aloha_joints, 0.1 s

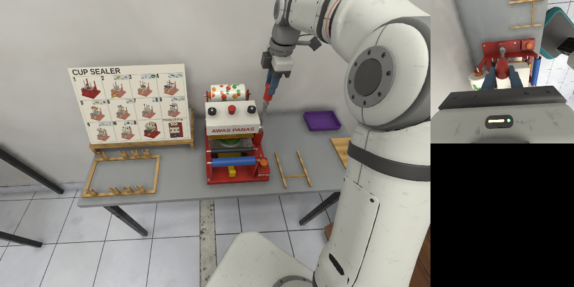R joints -38 27 79 0 73 88, 518 363 328, 0 1 -100, -77 -64 -1, 29. Torso joints 463. Base. Head 36 53. Camera -17 194 736, 48 35 -80, 59 -81 0
[-0.669, 0.477, 1.385, 0.003, 1.273, 1.542, 0.26, 0.463, 0.000, 0.000, 0.000, 0.633, 0.933]

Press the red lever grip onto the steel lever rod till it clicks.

[-0.669, 0.487, 1.417, 0.003, 1.231, 1.542, 0.15, 0.463, 0.000, 0.000, 0.000, 0.633, 0.933]
